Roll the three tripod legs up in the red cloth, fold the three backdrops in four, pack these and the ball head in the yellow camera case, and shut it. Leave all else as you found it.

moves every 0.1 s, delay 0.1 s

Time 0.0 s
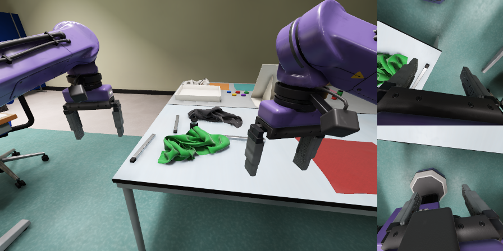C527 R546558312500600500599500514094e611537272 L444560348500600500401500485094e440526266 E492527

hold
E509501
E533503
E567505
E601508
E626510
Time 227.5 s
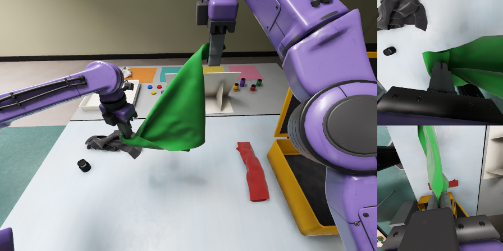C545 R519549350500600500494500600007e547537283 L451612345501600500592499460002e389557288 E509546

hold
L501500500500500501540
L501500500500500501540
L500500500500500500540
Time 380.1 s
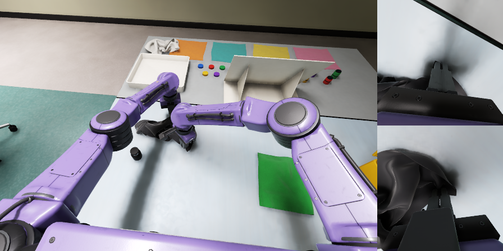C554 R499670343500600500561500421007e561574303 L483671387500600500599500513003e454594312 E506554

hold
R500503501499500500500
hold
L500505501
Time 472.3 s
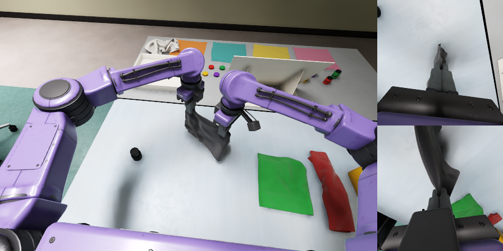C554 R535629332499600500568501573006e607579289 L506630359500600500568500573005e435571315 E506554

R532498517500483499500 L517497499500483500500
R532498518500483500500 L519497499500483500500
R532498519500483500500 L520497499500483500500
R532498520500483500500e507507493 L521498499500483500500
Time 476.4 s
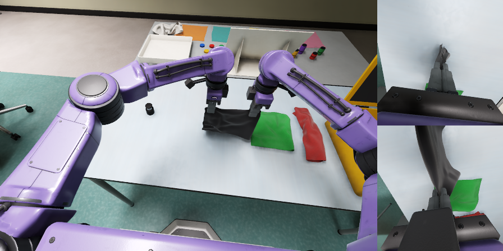C554 R566628353500600499512501599006e612584284 L526628358500600499512501599005e456566313 E506554

hold
hold
hold
hold
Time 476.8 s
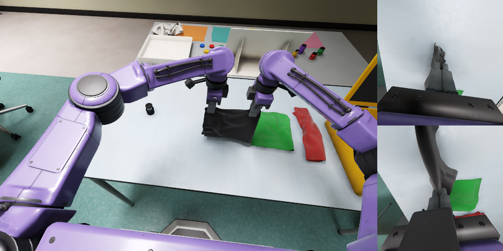C554 R566628353500600500512500599006e612584284 L526628358500600499512501599005e456566313 E506554

hold
R499501499 L499502499
R499505498 L499505498
R498510496 L498510496
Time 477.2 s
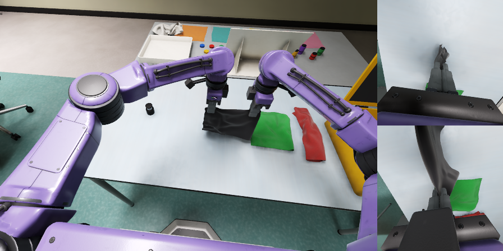C554 R566628353500600500512500599006e612585285 L526628358500600499512501599005e456566314 E506554

R497515494 L497514493
R496518491 L496518490
R496520489 L496520488
R496520486 L496520486
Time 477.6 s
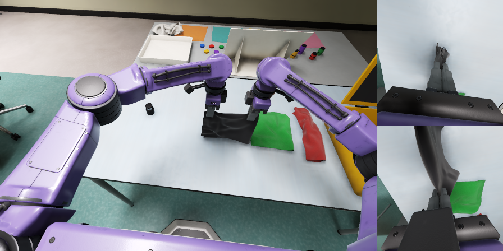C554 R565633351500600500512500599006e613586284 L525633356500600500512501599005e454568314 E506554

R497518484e507512490 L497518484
R497516481 L498516481
R498515479 L498515479e488506501
R497514478 L498514477
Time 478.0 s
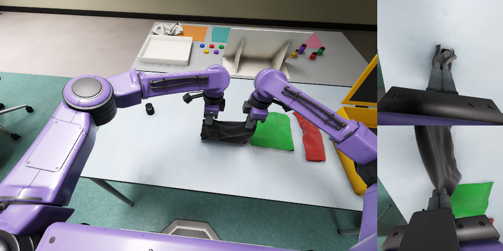C554 R564639346500600500512500599006e615590281 L524639351500600500511500599005e451569314 E506554

R497514477 L497514476
R497514475 L497513476
R497513475 L497513475
R498513474 L497513475
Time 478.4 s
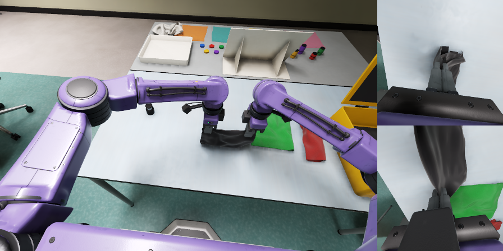C554 R563643339500600500512500599006e618591277 L523643343500600500512500599005e447570315 E506554

R497513475 L497513475e490502500
R497514475e508505487 L497513475e491504499
R497514476e507508487 L497514476e492505501
R497514476 L497515477e494504500
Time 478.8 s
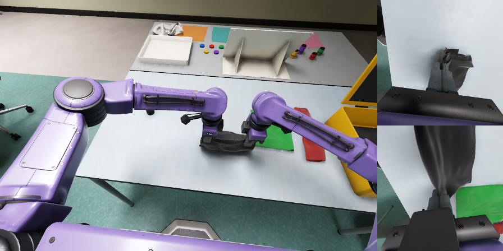C554 R562648331500600500512500599006e622592272 L522648335500600500512500599005e444571315 E506554

R498514477 L498515477e495505500
R498515478 L498515477
R498515478 L497515477
R497515478 L497515478
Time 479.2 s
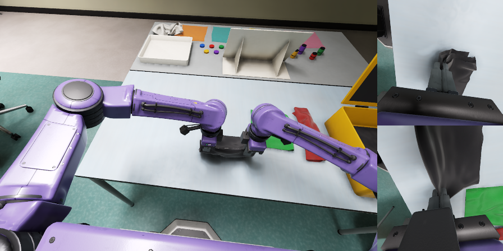C554 R561653323500600500512500599006e624594268 L522653327500600500512500599005e443572315 E506554

R497515478 L497515478
R497516477 L498515478
R497516478e504502492 L497516478e498507500
R498516478e504506488 L498516478e499508500
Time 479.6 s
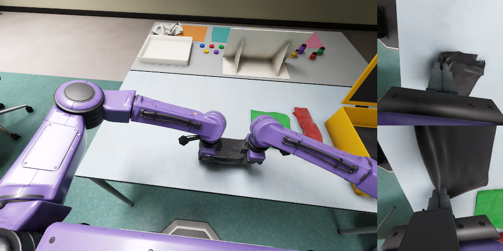C554 R560658316500600500512500599006e626595265 L521658320500600500511500599005e443573315 E506554

R498517479 L497517478e499508500
R498517479e502508490 L497517479e500508500
R498517480500499500500e503506489 L498517480
R498516481e503503490 L498516481
